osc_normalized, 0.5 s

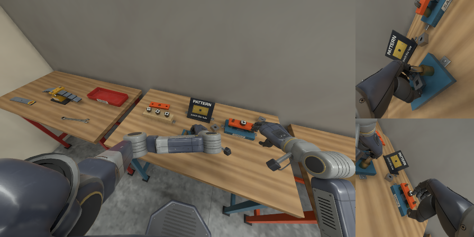R 476 -271 157, 42 -5 -90, 79 51 34, 42, tips 15 18 124, 21 75 126, 4 76 125, -12 76 122, -27 78 109. L 478 1 40, 7 41 -91, -99 13 -2, 35, tips 16 -23 124, 22 -74 126, 4 -71 124, -13 -66 121, -28 -69 110. Base. Camera 109 16 619, 64 15 -75, 23 -97 0

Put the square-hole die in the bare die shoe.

[0.000, 0.000, 0.000, 0.000, 0.000, 0.000, 0.12, 0.000, 0.000, 0.000, 0.000, 0.000, 0.000, 0.000, 0.000, 0.000, 0.000, 0.000, 0.000, 0.000, 0.000, 0.000, -0.001, 0.000, 0.110, -0.008, -0.016, -0.012, -0.38, -0.004, 0.107, 0.001, 0.000, -0.094, -0.005, 0.000, -0.092, 0.001, 0.000, -0.110, 0.007, 0.006, -0.104, 0.000, 0.000, 0.000, 0.000]
